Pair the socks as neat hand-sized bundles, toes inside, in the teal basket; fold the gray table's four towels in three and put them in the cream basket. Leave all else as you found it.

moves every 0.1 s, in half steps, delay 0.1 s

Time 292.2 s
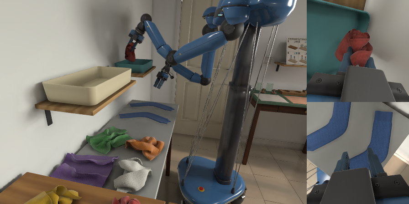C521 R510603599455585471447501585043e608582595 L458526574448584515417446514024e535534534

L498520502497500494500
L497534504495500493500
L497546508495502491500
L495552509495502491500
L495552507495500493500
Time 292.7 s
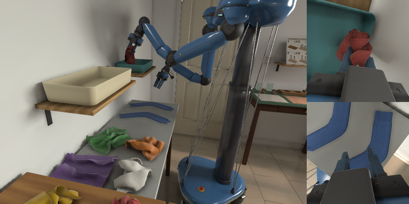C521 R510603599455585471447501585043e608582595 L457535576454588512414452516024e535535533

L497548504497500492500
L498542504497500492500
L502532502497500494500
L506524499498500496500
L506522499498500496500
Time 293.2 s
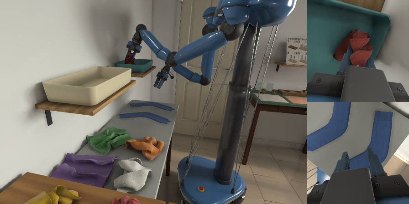C521 R510603599455585471447501585043e608582595 L457547577460591509411459518024e536537533

L508520499497500494500
L508518497
L508516497500500498500
L508514499500500498500
L508512499
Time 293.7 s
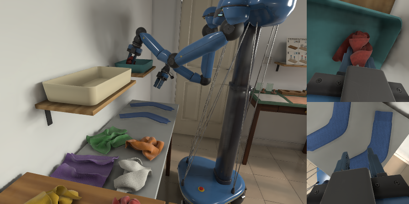C521 R510603599455585471447501585043e608582595 L459552576463593508409462518024e537539532

L510514497498500498500
L512514497
L510512499
L508510499
L506506497
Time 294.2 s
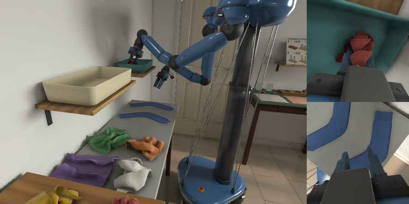C521 R510603599455585471447501585043e608582595 L461556576464593507409463519024e539542532

L504504498500500498500
hold
hold
L502500500
hold
L498500500
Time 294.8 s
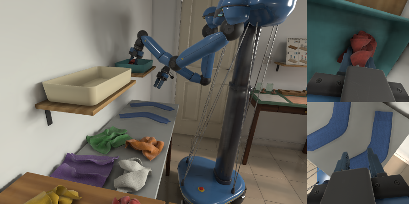C521 R510603599455585471447501585043e608582595 L462557576465593507409464519024e539542532

L494500501
L492498501
L492498501500500500511
hold
hold
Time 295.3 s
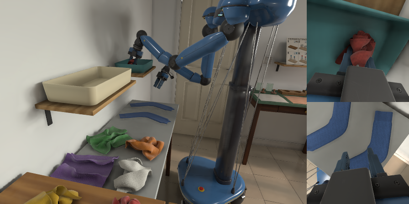C521 R510603599455585471447501585043e608582595 L460557576465593507409464519031e538541532

hold
L500498502500500500509
hold
L500496500500500500509
L500494500
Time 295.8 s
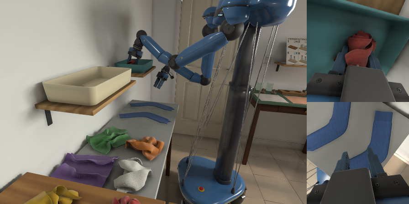C521 R510603599455585471447501585043e608582595 L460556576465593507409464519053e538540532

L500492500500500500509
L502492500
L502490500
L502486500500500502500
L504480498502500504500
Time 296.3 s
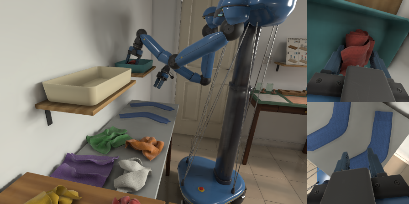C521 R510603599455585471447501585043e608582595 L460554576464593507409463519062e538540532

L508472497502500504500
L509464495502500504503
L511460495503500506500
L513460494503500508500
L515462494505500507500
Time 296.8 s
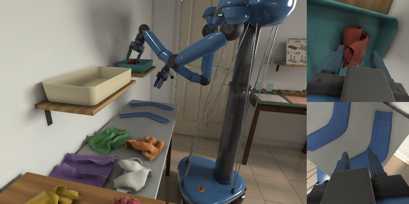C521 R510603599455585471447501585043e608582595 L464543575459590510411457518065e538540533

L517466494505500509500
L523470489505500511500
L529474486508500513500
L536474482508500517500
L544474479511500521500
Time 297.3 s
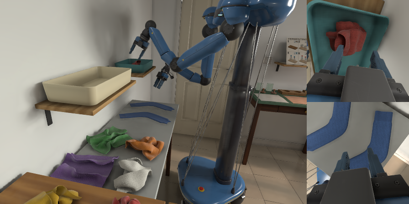C521 R510603600455585471447501585043e608582595 L470536572448584516417446515065e543547531

L544476477511498521500
L540480477508498517500
L530484484508500513500
L519490490505500509500
L507496495
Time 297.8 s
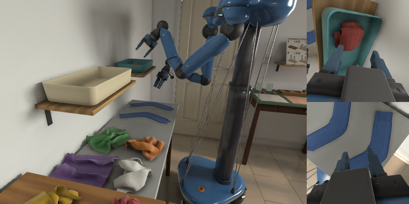C521 R510603599455585471447501585043e608582595 L480531566436574522426433509065e550556528

L502500500
hold
hold
R503504506500502500500 L509500495502500504500
R506508513500504502500 L523500487503500506497
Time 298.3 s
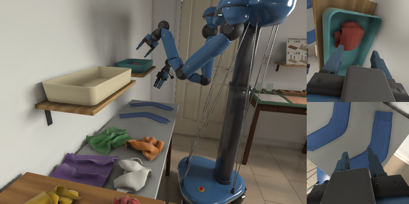C521 R510603601455585472448501585043e608582595 L481531566434572523428432508065e551557527

R510514519500506502500 L538502479505500507500
R513520525500506502500 L549504472505500511500
R514526529500506504500 L557506469506500513500
R515528526498506502500 L559506471508500513497
R511526521498506502500 L553508475508500513500
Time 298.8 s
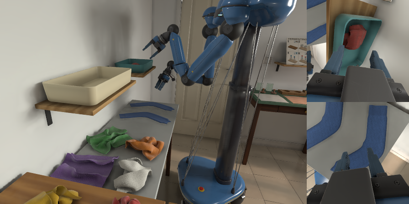C521 R514610607451583473452500588043e613582593 L496532558427562527436423504060e562567521

R506524513500506502500 L544510481506502513500
R501524508500506502500 L535514490497508510500
R498522502 L530520494491514505497
R494522501500504500500 L526526495486518502500
R492522503500504500500 L524530497484520502500
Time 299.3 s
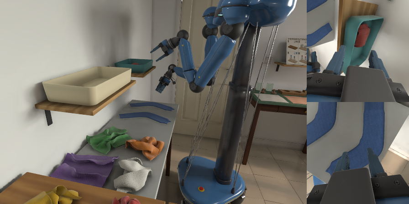C521 R513617609449583475456500590043e615582591 L505537556426559532443420516057e573574513

R490522503500504502500 L524536497482522502500
R488524503500504502500 L524540497482524504500
R486524502500504502500 L522544495482526504500
R484522504500504502500 L522548495480526502497
R484520504498504500500 L520550498480526502500
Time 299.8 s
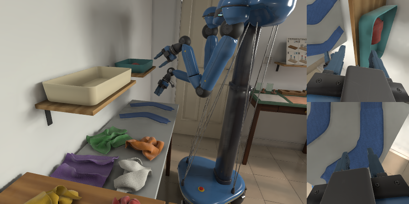C521 R509623610447582477460499592043e614582592 L511550555432563538452423543057e582579504

R482520504498504500500 L520552498480528504500
R482520504500504502500 L518552498480528504500
R482518504 L518552498478528505497
R482514504500502502500 L518552498478526505500
R480512504500504500500 L518552498480526502500
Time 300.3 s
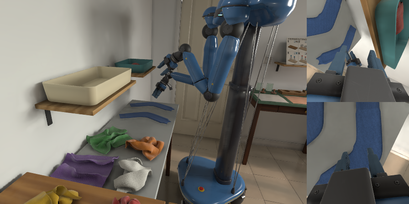C521 R505628611446581478462499593043e611582593 L515563554439568541468432566051e592582495

R482510504 L518548496480526502500
R482508504500502500500 L516546496480526504500
R482506504 L516546498482526504500
R482504504500502502500 L516546502482526504497
R482504502 L519544504481528506500
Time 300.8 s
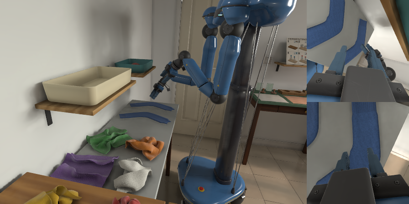C521 R499630612445581480464499593043e607582595 L520577554448574543492446584051e599582489

R480504500500502500500 L519544506481530506500
R478504501 L519546508481530506500
R478502501500502500500 L520548512481528506500
R478502501 L520546514479528507500
R478502499500502500500 L520546516479530507500
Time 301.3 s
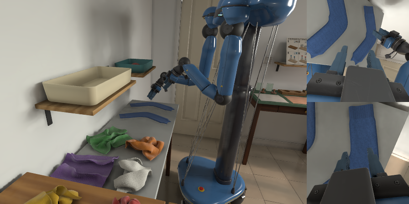C521 R494631612445581480466499594043e602582597 L525589556454579542518462591048e604582485

R477502497500502500500 L520546518481530506500
R475502497500502500500 L520546518481530506497
R475502497500502500500 L519546520481530506497
R473500497500502500500 L519546522480528504500
R475500497 L519544524482526504500
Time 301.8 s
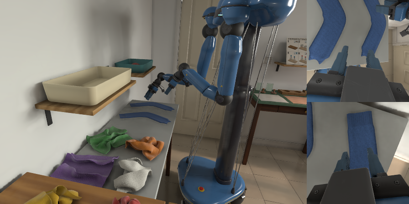C521 R487632611444581481468500595043e596582599 L530602562461584538545481587045e604582485

R475502495 L517544524485524506500
R473502495500502500500 L515544524485522506500
R473502495 L513542525486520504500
R473502495 L511542525488518503500
R473504495 L511542525490516503500
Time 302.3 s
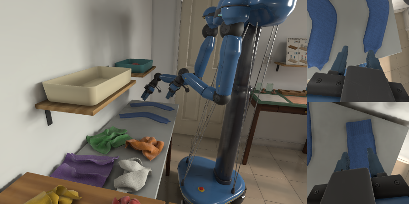C521 R479633610444581482469500595043e589581600 L534615569464587534563496578045e601582487

R473504495 L511540525492514501500
R473506495 L509540527494510499500
R469508496 L506540532496510498500
R465510494 L506542535496510497500
R463510490 L507542541496508497500
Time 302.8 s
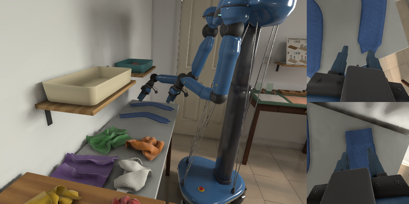C521 R470635608444581482468500595043e581579601 L537628578469590531572500570045e598582492

R463510490 L505542542498506496500
R467512492 L503536540498506496500
R471512491 L503526528
R483506494 L502512514500502500500
hold
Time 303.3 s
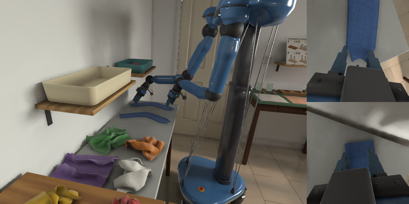C521 R462638606444581482469500595043e572576602 L537635586472591531574500567045e594581499

hold
hold
hold
hold
R496504500 L500506504495508495500
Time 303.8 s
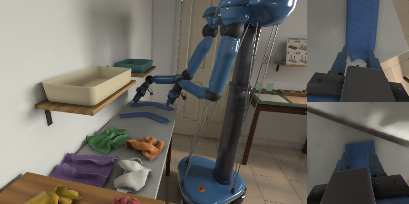C521 R463638606444581482469500595043e572576602 L537635586472591531574500567045e594581499

R494506499 L503512508491516491500
R494508497 L501518512487520492500
R492512497 L500524514487520492500
R492512499 L497522512491514493500
R494510499 L499518508496508497500
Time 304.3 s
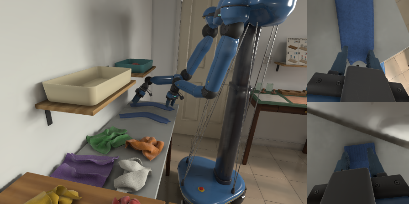C521 R460641606444581482469500595043e570575602 L537641589484595525584500554045e589580506

R496510498 L501516506498504498500
R496510498 L501514506
R498510498 L500512504
R498508498 L500512502
R498506498498500500500 L498508502
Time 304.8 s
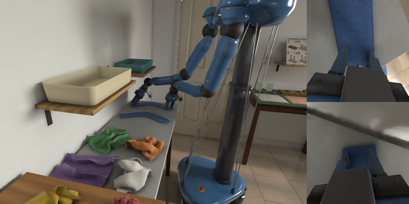C521 R459644606444581482469500595043e568574602 L537644590485596525585500553045e588579508

L500506502500500500497
R502504500
hold
L500504500500500500509
hold
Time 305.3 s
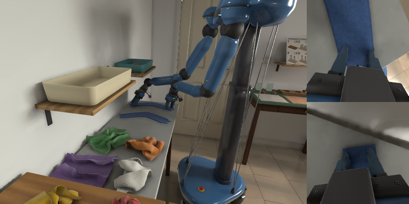C521 R459644605444581481469500595043e567573603 L537645591484596525585500553042e588579509

hold
hold
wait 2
R500504500500500500490 L500504498500500498490
R500504500500500500490 L500504498500500498490
R502504500500500498490 L500504498500500500490
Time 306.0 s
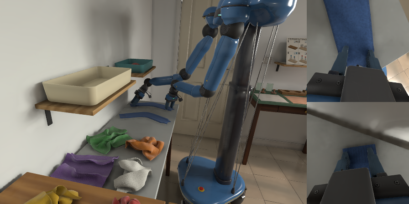C521 R459644605444580481469500595041e568574603 L537645591485596525585500553039e588579509

R500504500500500498490 L500504500500500500490
R500504500500500500494
hold
L500504500500500500493
L500504500500500500504
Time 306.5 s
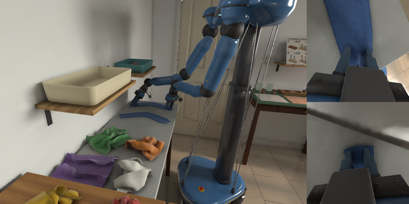C521 R459644605443580481469500595028e568574603 L537645591484596525585500553027e588579509

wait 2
R502504500500500498490 L502504498500500498490
R502504500500500498490 L500504498500500500490
R500504500500500498490 L500504498500500500490
R500504500500500500490 L502504498500500500490
L502504500500500498496
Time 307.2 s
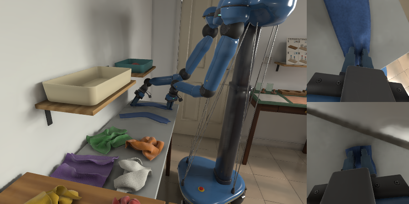C521 R459644606444580481469500595012e567573603 L537645591484595525585500553016e588579508

hold
L500504498
hold
R502504500500500498494 L500504498498500500493
R502504500500500498494 L500504498498498500493
hold
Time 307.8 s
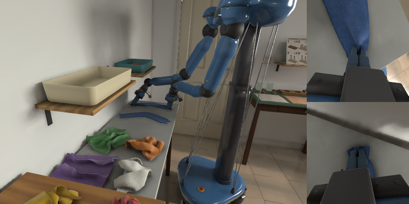C521 R459644605444581481469500595004e568574603 L537645591485596525585500553005e588579509

L500504500500500500500
hold
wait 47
R502496498500500502500 L502496498502500500500
R502488496498500504500 L503488496502500502500
R501476492497500506500 L503478492502500502500
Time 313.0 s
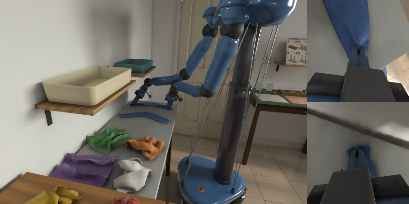C521 R460643605443580481469500595004e569574602 L537644590484595525585500553005e589579507

R503468488497500508500 L505468487504500502500
R504464485497500508500 L506464485504500503500
R502460484497500510500 L506464481504500503500
R500464480497500508500 L504466479504500502500
R499470478497500508500 L503470475504500502500
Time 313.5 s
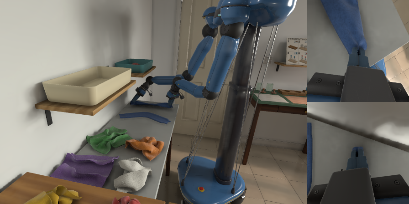C521 R460633601436574479469500595004e575577600 L539634586482594529585500553005e592581501

R498472470497500508500 L502470469
R497470462497500506500 L501472462502500502500
R495474456499500506500 L499474456502500504500
R494480452499500506500 L496480452502500502500
R490486453 L492488453
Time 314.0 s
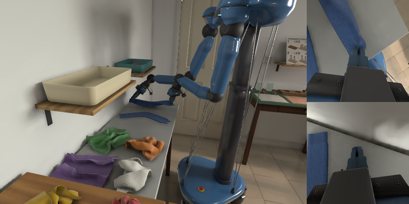C521 R459626590432570478469500595004e579578598 L538627575480593532585500553005e597582492

R489494455 L490496455
R488500453 L488500453
R488502451 L488502449
R488500449 L490502447
R490500447 L488500449
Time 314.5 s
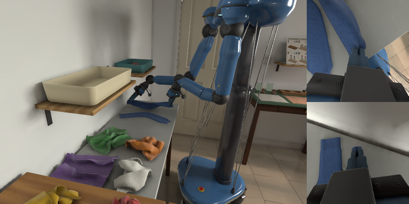C521 R456625578432569477469500595004e575577594 L536626563480593532585499553005e603582486

R488498449 L488500449
R486500451 L488500451
R489502455 L489502455
R489500457 L487502459
R489502463 L490506465
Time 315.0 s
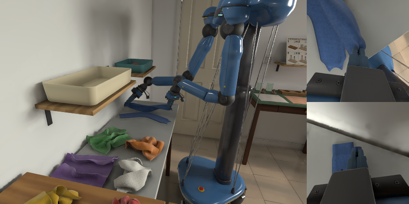C521 R452626563432569477469500595004e571575590 L532627548480593532585499553005e608582483

R490508469500500498500 L490508469
R491516473502500496500 L489516475498500500500
R489524477503500494500 L487524477496500498500
R489528479503500492500 L485528480496500497500
R490528481503498492500 L486528482
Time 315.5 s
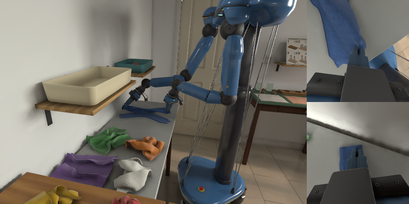C521 R449631556435573479469500595004e564572586 L529632541482593530585499553005e608582483

R492526481501500494500 L488526481496498498500
R494522481501500494500 L490522483
R494520483501500494500 L490520483496500498500
R492520485502500496500 L492520483
R494518487502500496500 L494518487498500498500
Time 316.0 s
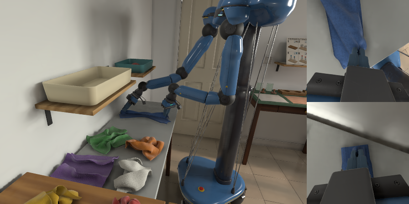C521 R447638551439577480469500595004e556566582 L525638536483595528585500553005e607582485

R497516488502500496500 L495516489498500498500
R499514490502500496500 L497514490
R499512492502500496500 L497512494498500500500
R499510494502500496500 L500512496
R502510496 L500512496498500498500
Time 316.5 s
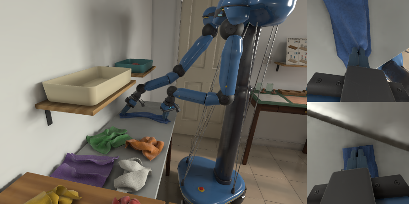C521 R446642549442579481469500595004e550562580 L524643534484595526585500553005e606582485

R500508498502500498500 L500508496
R500506498 L500504498
L500502498
hold
hold
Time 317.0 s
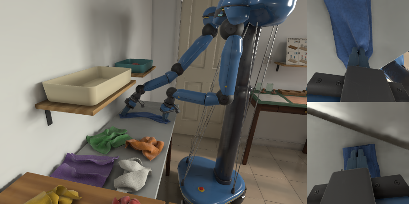C521 R446643548443580481469500595004e549560579 L524644533485595525585500553005e606582485

hold
R500500500500500500506 L500500500500500500505
hold
hold
hold
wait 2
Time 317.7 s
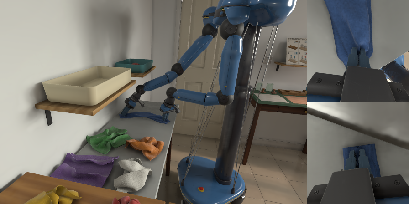C521 R446643548443580481469500595010e549560579 L524644533485595525585500553009e606582485

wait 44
R500500500500500500509 L500500500500500500510
hold
hold
hold
hold
hold
R500500500500500500510 L500500500500500500510
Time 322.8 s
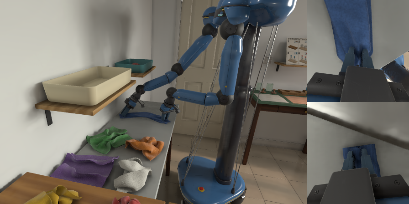C521 R446643548443580481469500595019e549560579 L524644533485595525585500553019e606582485

hold
R502500502
hold
R502500500500500500510 L502500498500500500510
hold
